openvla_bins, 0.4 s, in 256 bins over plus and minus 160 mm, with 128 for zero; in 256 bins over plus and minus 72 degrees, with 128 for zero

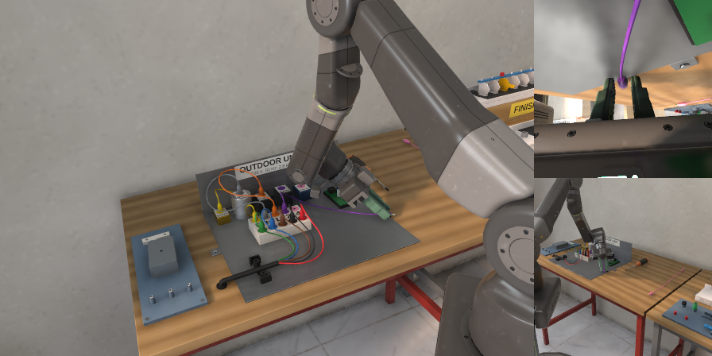R 277 77 960, 75 64 15, 23 -47 86, 19. Base. Camera 1333, -10 -88 -46

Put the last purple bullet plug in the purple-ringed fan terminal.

128 129 129 128 128 128 0 128 128 128
